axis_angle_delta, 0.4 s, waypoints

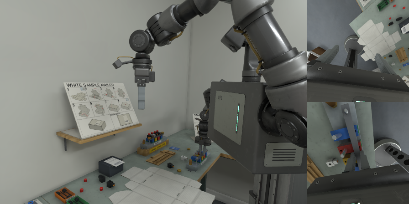R -14 -603 75, 1 -1 -100, -77 63 -1, 15. L 457 9 522, 0 0 -100, 0 -100 0, 110. Camera 467 640 605, -8 -99 -12, -100 8 3

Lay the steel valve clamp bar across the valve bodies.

right position: 0.0 0.0 0.0; rotation: 0.44 -0.87 0.23 0.1; gripper: 3.0
left position: 0.0 0.0 0.0; rotation: -0.29 -0.05 0.95 0.1
